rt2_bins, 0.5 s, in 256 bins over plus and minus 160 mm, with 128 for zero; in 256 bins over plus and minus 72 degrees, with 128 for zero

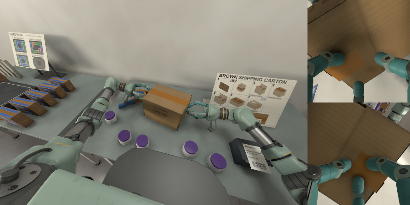R 532 -86 134, 13 96 -24, 3 24 97, 27, tips 0 -22 147, 19 11 147, -17 9 145. L 602 196 133, 6 -97 -24, -2 24 -97, 53, tips 0 36 146, 28 -16 145, -31 -18 146. Base. Head 14 45. Camera 105 20 591, 68 17 -71, 25 -97 0

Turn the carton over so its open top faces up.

0 136 120 157 143 126 137 202 128 128 128 128 128 128 127 129 129 94 116 157 114 127 123 150 128 128 128 130 127 129 128 128 128 128 128 128 128 128
